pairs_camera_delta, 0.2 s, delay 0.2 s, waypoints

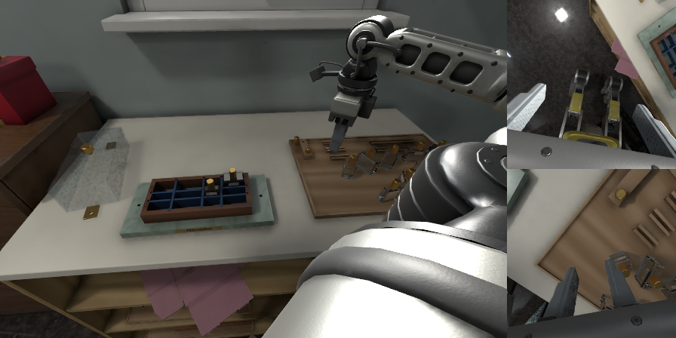R 194 -64 512, -1 74 67, 51 -57 64, 34. L -299 -9 83, 0 74 67, 69 -48 53, 110. Base. Head -46 42. Camera 427, 0 -74 -67

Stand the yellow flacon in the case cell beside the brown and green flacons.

R: position x=+60 y=-1 z=+23 rotation rx=+0.0 ry=-5.2 rz=-5.4 | L: position x=+0 y=+0 z=+0 | base forward=+0 left=+0 turn_left=+0.0 | head pan=+0.9 tilt=-0.2
